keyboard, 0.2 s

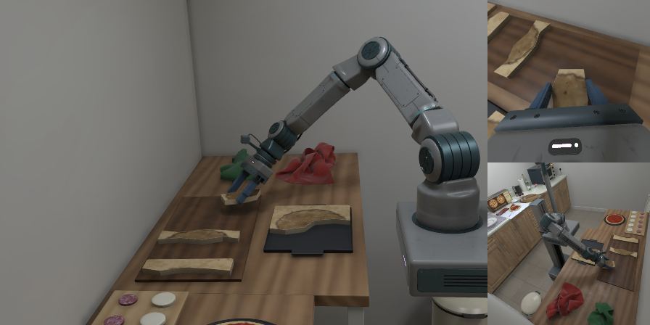R -68 644 1680, -67 70 -25, -36 0 93, 67. Base. Camera 707, -2 31 95, 100 7 0

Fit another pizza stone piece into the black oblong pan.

> d13 r3 s11 q8 x10
